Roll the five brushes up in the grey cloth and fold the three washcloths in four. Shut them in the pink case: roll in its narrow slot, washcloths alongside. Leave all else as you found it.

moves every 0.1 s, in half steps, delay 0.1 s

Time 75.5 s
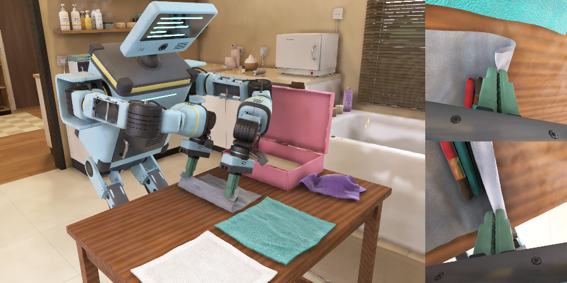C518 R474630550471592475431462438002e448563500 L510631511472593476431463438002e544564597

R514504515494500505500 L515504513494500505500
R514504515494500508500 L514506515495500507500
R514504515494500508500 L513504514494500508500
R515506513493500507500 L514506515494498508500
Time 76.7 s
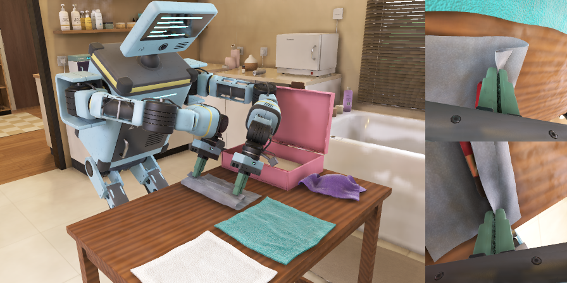C518 R480633556463587467435450442002e457564513 L516633516464587468435451442002e550570609

R505506506502500497500 L505506506504500498500
R507508507503500495500 L507506507505500496500
R507508505505500496500 L507508505503500495500
R507508505505500496500 L505510503503500495500
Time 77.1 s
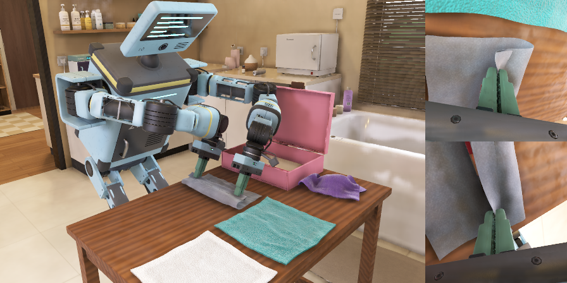C518 R481634557465588469434453441002e457565513 L517634518466589470434454440002e550569609

R503508502503500495500 L503508502
R501506503 L503504502502500497500
hold
hold
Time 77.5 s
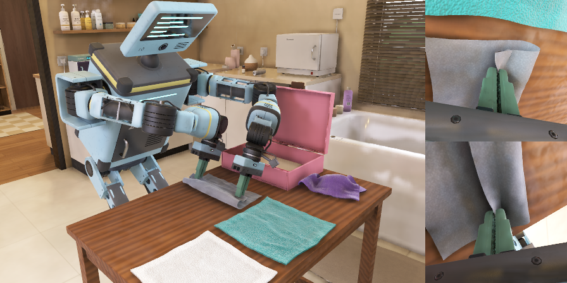C518 R482636558467590471433456440002e457566513 L518635518468590471433457440002e550569608

hold
R500500500500500500512 L500500500500500500512
hold
hold
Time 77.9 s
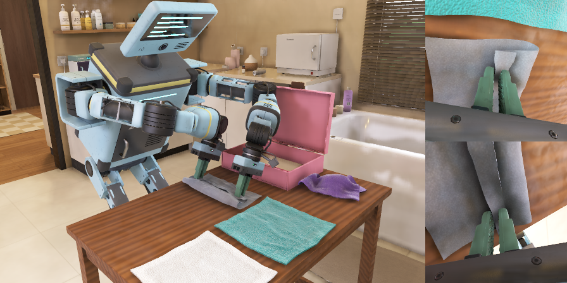C518 R482636558467590471433456440014e457566513 L518635518468590472433457439014e550569608

hold
R500500500500500500506 L500500500500500500506
R502498501503500499500 L500500500501500498500
R502498501504500498504 L501498503502500497504
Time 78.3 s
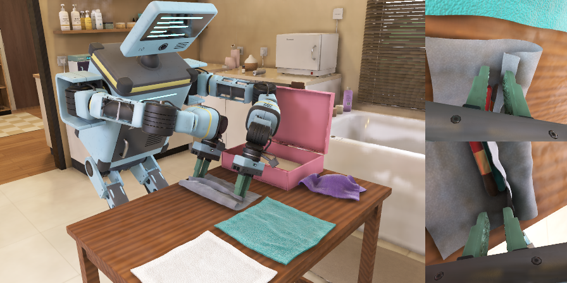C518 R482636558467590471433456440020e457566513 L518635518468590472433457439020e550569608

R503496502505500493500 L502496504505500496500
R505494506506500492500 L505494506506500495500
R510492507507500493500 L508492506507500493500
R510490507506500495500 L509490508507500493500
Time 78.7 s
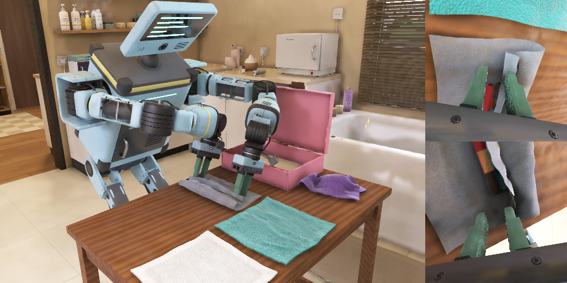C518 R483635559471592475431461438024e456565511 L519634519472593475431462438024e550567607

R507484507506500492500 L507484507507500490500e498474492
R505480506508500488503 L508478506508500488503e496468485
R505474503511500488500 L503474502511500488503
R502470501512500486500 L502470501514500487500
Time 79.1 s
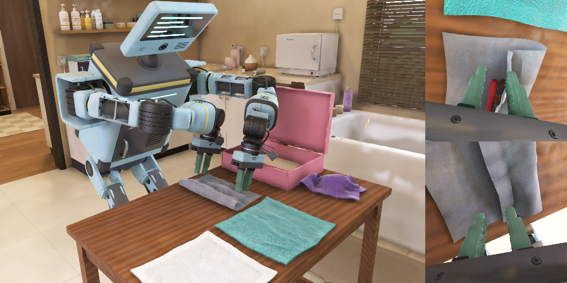C518 R484631560477595480429470436027e455564509 L520631521479596481429471436027e549562605

R498468499512500486500 L498468499512500486500
R498472499511500488500 L498472499511500488500
R498484499507500493500 L498484499507502493500
hold
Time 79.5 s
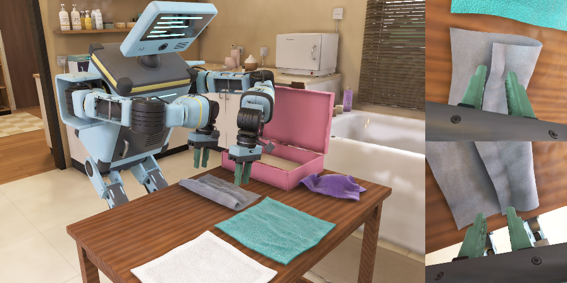C518 R484625560486598488427482434027e451561503 L520625521487599489427483434027e547556600

hold
hold
hold
R508506506502500497500 L507506507502500497500
R517512514505500493503 L517512514505500493503
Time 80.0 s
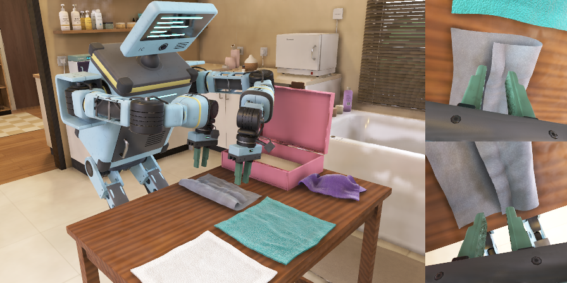C518 R484624560487598489427482434027e450561502 L520624521487599490426484434027e546555600

R523518523508500491500 L524518519508500491500
R526524525510500490505 L527524521510500490503
R524530521510500490500 L522530520511500488500
R517534517510500490500 L517532517510500490500e496500495
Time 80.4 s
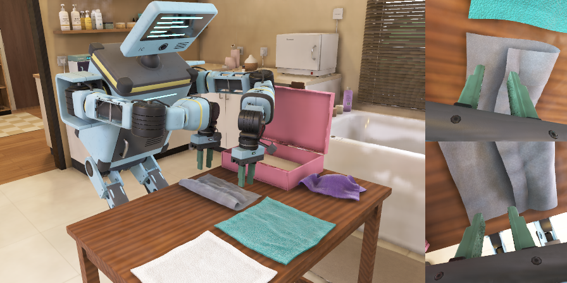C518 R489628564492600494426490434032e451564503 L525628524493600495426492434032e546556600

R513538514508500491500 L514538512506500492500e496506492
R509540508505500493500 L510540510503500495500
R507536505502500497500 L505534506504500498500
R503524502 L503524502502500497500
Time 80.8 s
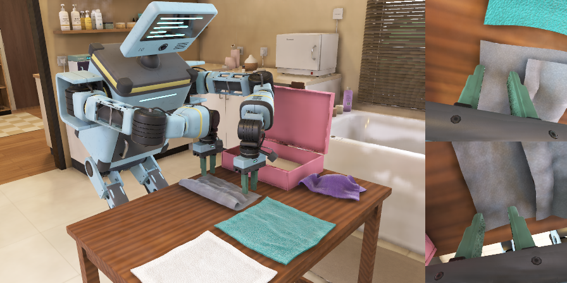C518 R492636567499600499426499433032e450570504 L528636527499600500425499433032e546558599

R500512500501500498500
L499504502500500500500
hold
hold
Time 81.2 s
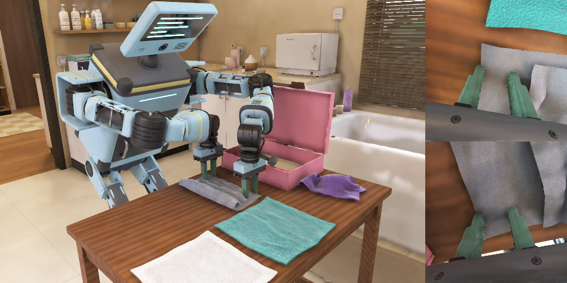C518 R492639568500600500426500433032e450572504 L528639528501600501425501433032e545559598

hold
R500502500 L500502500
R500504500 L500506500
L500508500
R500504500
R500506500
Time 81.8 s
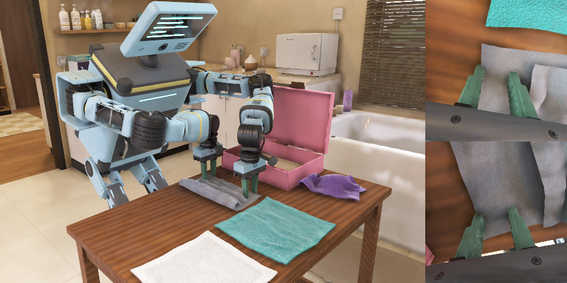C518 R492639568500600500426500433032e450572504 L528639528500600501425501433032e545560598

R500506500500500500492 L500508500500500500493
R498506499
R497504498499500502494 L498506499503500499494
R495504497
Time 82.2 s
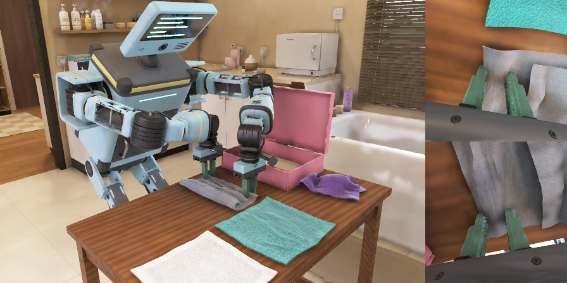C518 R492639568500600500426500433019e450572504 L528639528500600500425500433020e545560598

R495506497502500501494 L497508498500500500493
R496506495 L497508498
R496506495499500502493 L497506498500500500494
R495506494499500502494 L495506494501500498494
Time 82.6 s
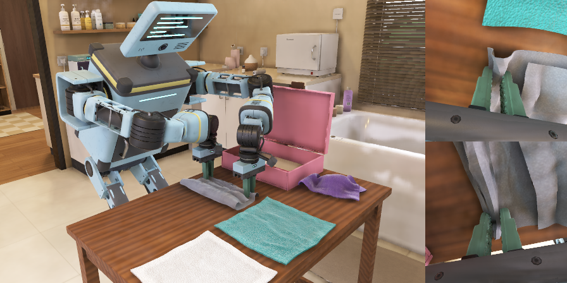C518 R492639567500600501426501433007e449572503 L527639527500600500426500433006e545560598

R492506494499500502495 L496508495501500498495
hold
L498506499
hold
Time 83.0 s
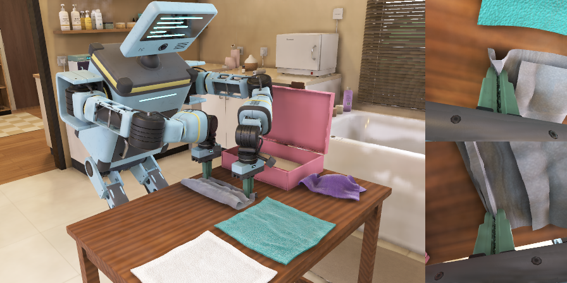C518 R491639566500600500426500433002e449572502 L526639526501600501426501433002e544560597

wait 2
R496498495500500500500 L498500496
R493490493501500498500 L495492494503500499500
R491480492505502496500 L493482493
R490476490505502496500 L491476492502500497500
